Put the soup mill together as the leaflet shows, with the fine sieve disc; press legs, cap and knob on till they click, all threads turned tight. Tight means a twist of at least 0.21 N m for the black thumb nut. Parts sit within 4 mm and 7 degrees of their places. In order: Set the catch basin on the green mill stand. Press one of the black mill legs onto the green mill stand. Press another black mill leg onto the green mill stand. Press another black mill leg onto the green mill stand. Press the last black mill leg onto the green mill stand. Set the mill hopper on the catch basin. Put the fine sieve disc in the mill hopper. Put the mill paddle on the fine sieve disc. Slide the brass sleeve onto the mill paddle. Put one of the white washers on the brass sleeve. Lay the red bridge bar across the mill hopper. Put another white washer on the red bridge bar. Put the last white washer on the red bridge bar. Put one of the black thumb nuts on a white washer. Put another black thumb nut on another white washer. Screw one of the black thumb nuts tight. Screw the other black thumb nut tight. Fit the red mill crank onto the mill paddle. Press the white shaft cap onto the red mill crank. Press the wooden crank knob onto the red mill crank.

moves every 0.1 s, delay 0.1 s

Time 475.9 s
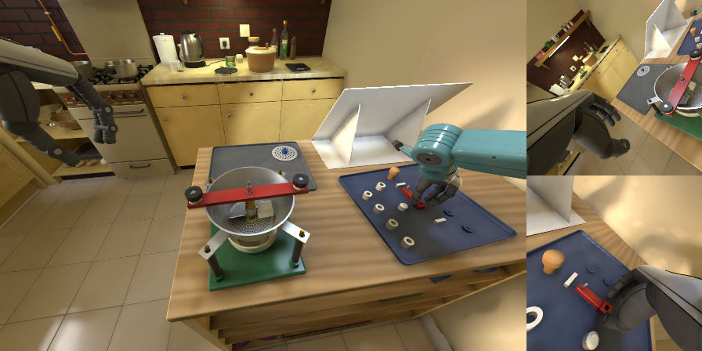C543 R611604337500600500600500510030t515525625i524569626m506569625e618532273 L440536303501600500483500401035t515479624i524428625m507428625e373516254

R500503500t500506500i500494500m500495500
R500502500i500494500m500495500
Rt500505500i500493500m500495500
Rt500499500i500498500m500494500
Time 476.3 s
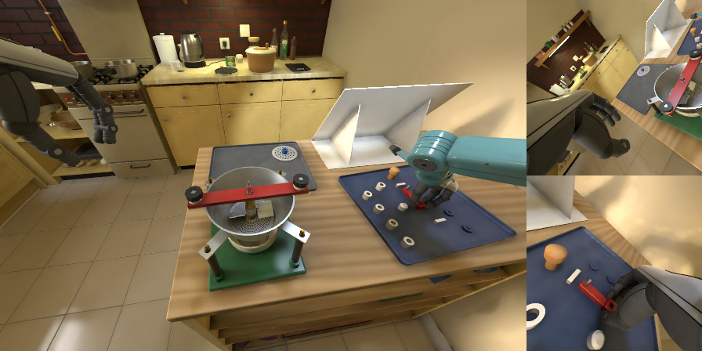C543 R611606337500600500600500510021t515529625i524564626m506565626e618534274 L440536303501600500483500401035t515479624i524428625m507428625e373516254

Rt500504499i500497499m500498499
Rt501511497i499495498m500497498
Rt502518495i499493497m500495497
Ri499492497m500494497
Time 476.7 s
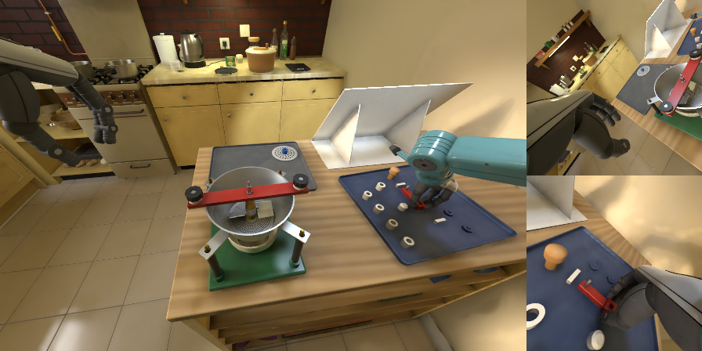C543 R611606337500600500600500510019t515529625i524562626m506563625e618534274 L440536303501600500483500401035t515479624i524428625m507428625e373516254

R499498500t501517495i499491497m500493497
R497488499500496500500
R492477499500492500500
R483468497500487500500t502517495
